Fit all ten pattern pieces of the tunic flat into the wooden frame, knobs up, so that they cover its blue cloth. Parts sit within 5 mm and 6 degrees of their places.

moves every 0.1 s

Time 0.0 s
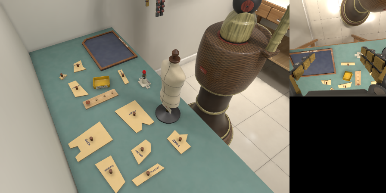C549 R510629528501600500546500411132e591498504

R502498500500500500460
R501500499500500500460
R501502499500500500460
R496507496
R488511493500501501500
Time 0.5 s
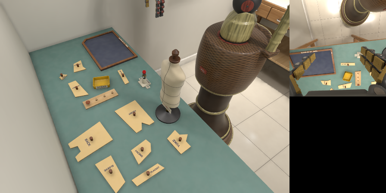C549 R509631528501600500546499411129e589499505

R473516486499503501460
R458520478499504502460
R445524471499506503460
R437527466499508505460
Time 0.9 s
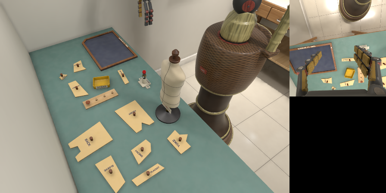C549 R497638522500600499543499410101e575505504

R433529465498511507460
R433531464497513508460
R433533464497515509460
R432534465498516509462
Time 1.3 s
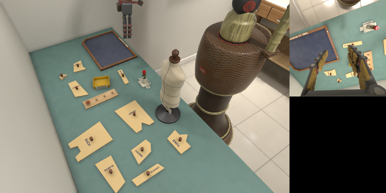C549 R467653506491600498525500403059e555517501

R431535465498517510500
R431535465499516510500
R432534464499515510500
R432533464499514509500
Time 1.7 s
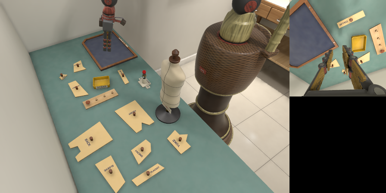C549 R439667493480598500503500400030e537535494

R433532465500512508500
R433530466500510507500
R441527469500508506500
R452524475500505505500
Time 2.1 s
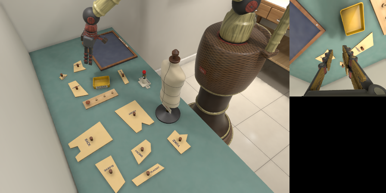C549 R412681479474596503488500401030e522560486

R468520484500503504500
R482516491
R494511496
R499506499
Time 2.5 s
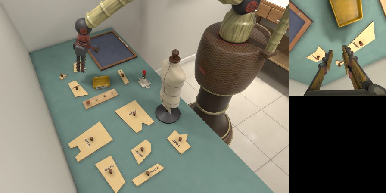C549 R403689475472596504486500401030e517574483

R501502500
hold
hold
hold
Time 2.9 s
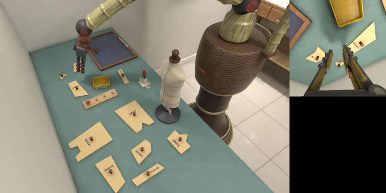C549 R403690475471596504486500401030e517575483

hold
hold
R503497500
R504496499
R503495499
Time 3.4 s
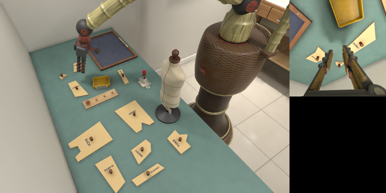C549 R403690474471596504486500401030e517574483

hold
hold
R502498500
hold
B502499500
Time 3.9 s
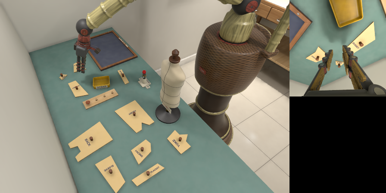C549 R403690474471596504486500401030e517574483

B506496500
R501498500 B512492500
B518487500
B524484500
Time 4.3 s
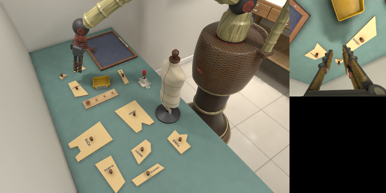C549 R397689475471596504486500401030e512574483

B529481500
B532479500
B533478500
B532478500
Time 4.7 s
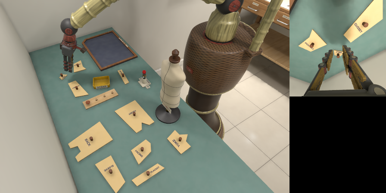C549 R381690477471596504486500401030e497574485

B531479500
B529481500
B525483500
B520486499
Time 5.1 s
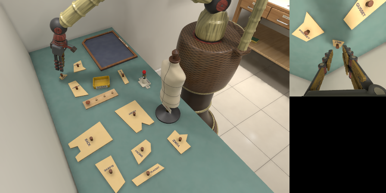C549 R368690478471596504486500401030e484573486

B514490500
B508495500
hold
hold
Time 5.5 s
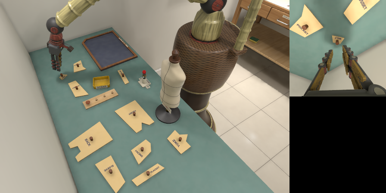C549 R365689479471596504486500401030e479573487

hold
hold
hold
hold
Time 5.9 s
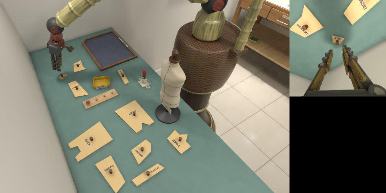C549 R365690479471596504486500401030e479574487

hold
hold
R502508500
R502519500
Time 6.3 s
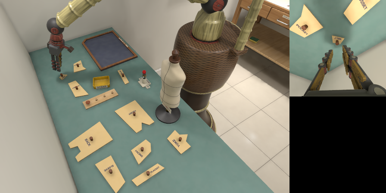C549 R365692479471596504486500401030e479574487

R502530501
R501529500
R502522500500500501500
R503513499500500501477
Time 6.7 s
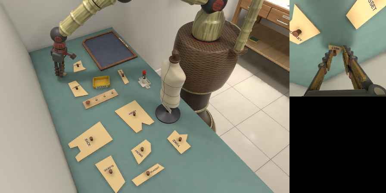C549 R365703479471596504486500401030e477583487

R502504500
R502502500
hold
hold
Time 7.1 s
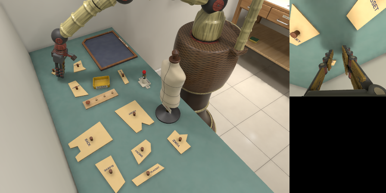C549 R365704479471595504486500401025e477585487

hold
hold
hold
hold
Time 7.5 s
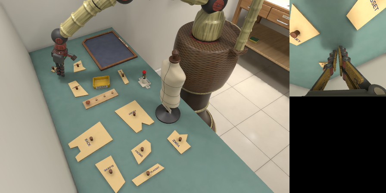C549 R365704479471595504486500401005e477585487

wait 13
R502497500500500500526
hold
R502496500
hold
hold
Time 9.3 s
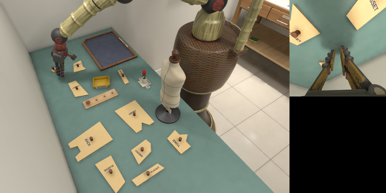C549 R365704479471596504486500401020e477584487

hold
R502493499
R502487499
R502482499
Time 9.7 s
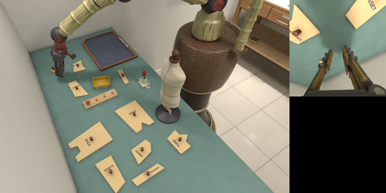C549 R365701479470595504486500401030e477583487

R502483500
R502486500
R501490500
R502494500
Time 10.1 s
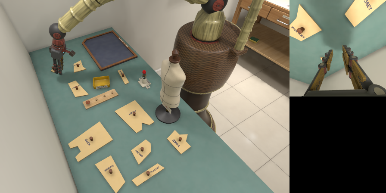C549 R365697479471596504486500401031e478579487

hold
hold
hold
R501492500500499500500
R499487499500498501500
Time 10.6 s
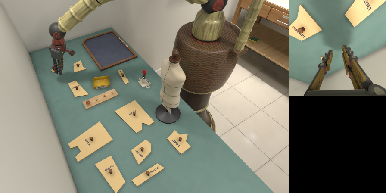C549 R365696479471596504486500401030e478579487

R491481496500492501500
R485481493500486500500
R483485493500485500500
R489493495500488500500
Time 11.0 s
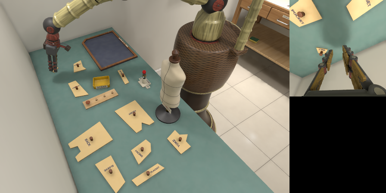C549 R359690477470596499503500400031e477581488

R496497497
hold
R502497499
hold
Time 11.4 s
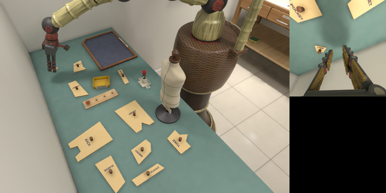C549 R358690477470595498506500400030e476583488

hold
hold
hold
B500496500
B501483500
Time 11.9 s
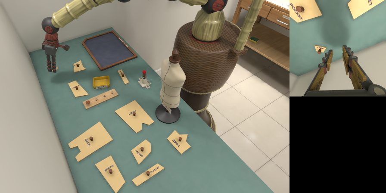C549 R358690477470595498506500400031e476583489

B502467500
B504454500
R499500506499499500500 B504450500
B503454500
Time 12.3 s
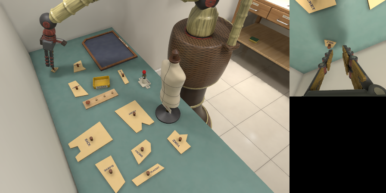C549 R349690491470595498507500400030e468584502

R504497498 B502467500
hold
hold
hold
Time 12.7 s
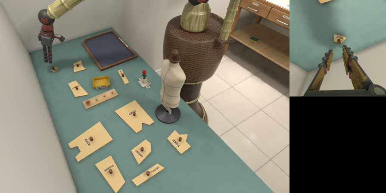C549 R345690498470595497507499400030e464581509

hold
hold
hold
hold
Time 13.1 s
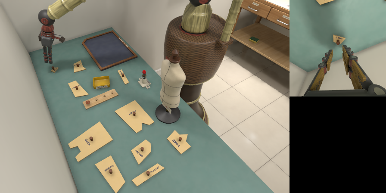C549 R345690497470595498507500400030e464583509

hold
hold
hold
R502500500
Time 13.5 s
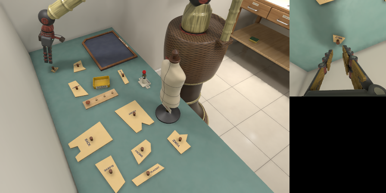C549 R345690497470595497507500400030e464582509

R503508500
R503518499
R504527498500501500500
R503528497
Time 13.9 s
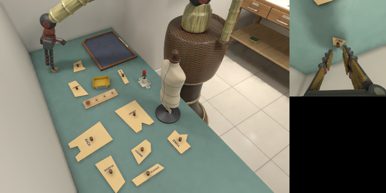C549 R346695497470595497507499400030e463587509

R504523498
R503513499500500500476
R502504500
R503501500
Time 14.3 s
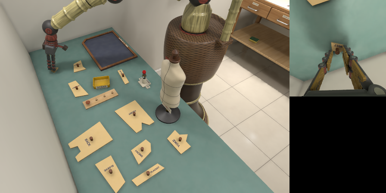C549 R346704497471596498506499400030e462593509

hold
hold
hold
hold
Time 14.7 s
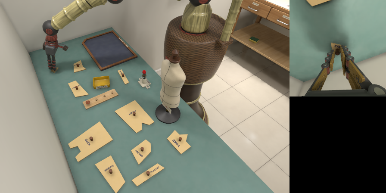C549 R346704497470596498506499400014e462593509

hold
hold
R502492500
R504485501
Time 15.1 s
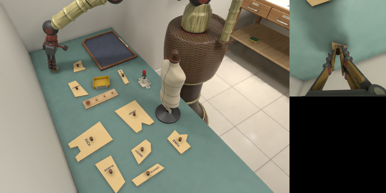C549 R346704497471596498506499400012e462593509

R509475505500499501500
R517470511500498500500
R529470520500497500500
R540475528500496499500
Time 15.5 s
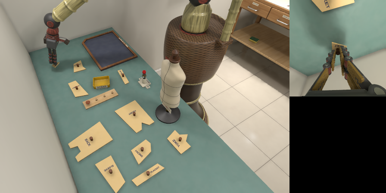C549 R351694500469595497509499400012e466577511

R551485536500493499500
R556491539500490499500
R561498542500487499500
R561499543500485499500
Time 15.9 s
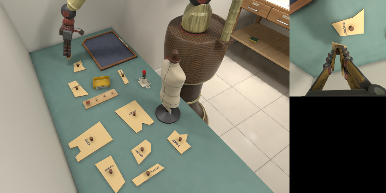C549 R373690516470595493521499402012e475556521

R561499543501483499500
R561499543501482499500
R561499543500481499500
R561500543500480499500
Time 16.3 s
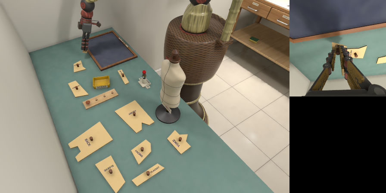C549 R394690531472595487541500409012e485545533

R561499543500480499500
R561499543500481499500
R561499543500483500500
R561500543500485500500
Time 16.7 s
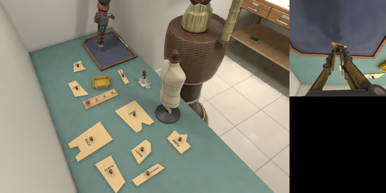C549 R421690550477595479565499424012e497540545

R560500542501488499500
R557499541501490499500
R549501534501493499500
R538503527500495499500
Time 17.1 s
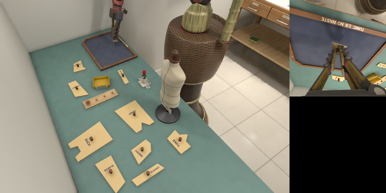C549 R441691564479595476575500434012e508537555

R524511517500497499500
R513517509
R506519503
R502514501501500500500
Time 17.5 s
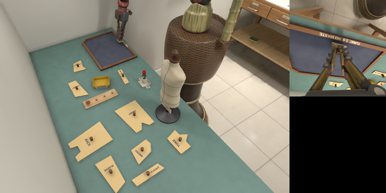C549 R450696570481595475577498436012e509541560

R501507500
hold
hold
R501498500
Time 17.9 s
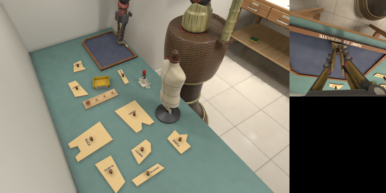C549 R450699570481595476577499436012e508542560

hold
hold
hold
R500499499
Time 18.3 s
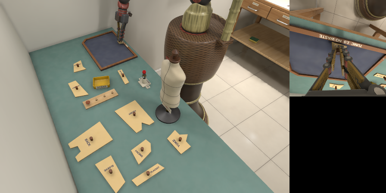C549 R449699571481595476577499436012e508543560

hold
hold
hold
hold
R502498500499499500500
